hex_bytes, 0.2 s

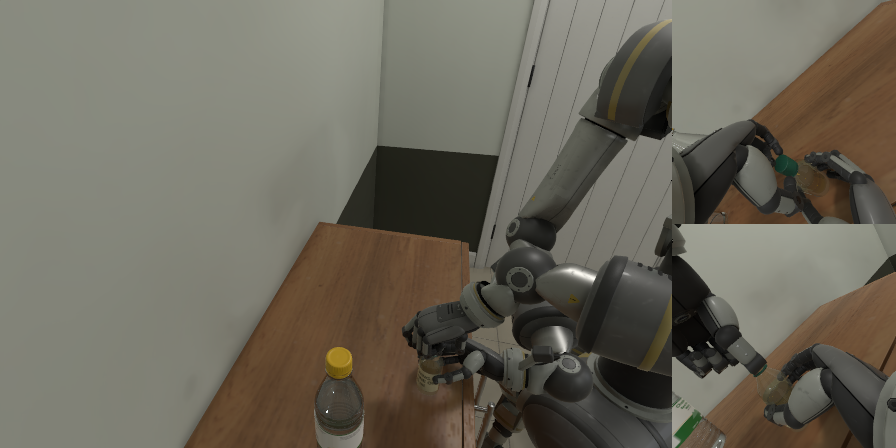R 153 534 417, -93 18 -33, -33 0 94, 32, tips 13 16 105, 18 61 105, 3 61 105, -11 60 102, -23 57 92. L 149 491 414, 0 100 0, 98 0 -18, 19, tips 14 -18 90, 14 -61 92, 5 -37 63, -8 -34 56, -18 -33 50. Camera 581, 0 52 85, 100 1 0

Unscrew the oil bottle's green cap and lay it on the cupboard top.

7F57F4807800800800CAA7FE8327E68007E67F38007F37F37FE7F3808800800800800800800800800800C4C800800800800800800800800800800800800800800800
